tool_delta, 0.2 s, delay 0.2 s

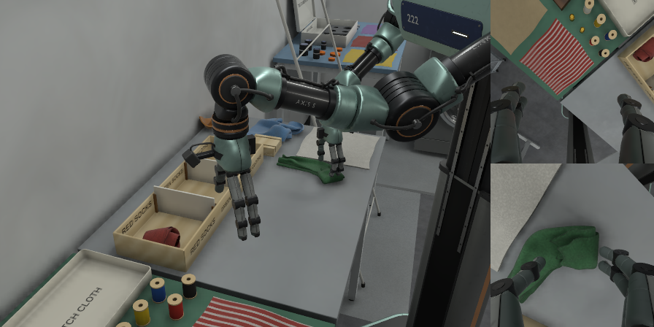R 253 752 1307, -1 100 2, 33 2 -94, 76, tips 0 -47 145, 12 46 147, -12 46 147. L -28 488 699, 0 100 0, -38 0 93, 126, tips 0 75 145, 12 -74 147, -12 -74 147. Base. Camera 800, -1 50 87, 100 1 0

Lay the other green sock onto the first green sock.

R500505512505500500506t500498500i500502500m500502500 L500500500500500500500 B500500500
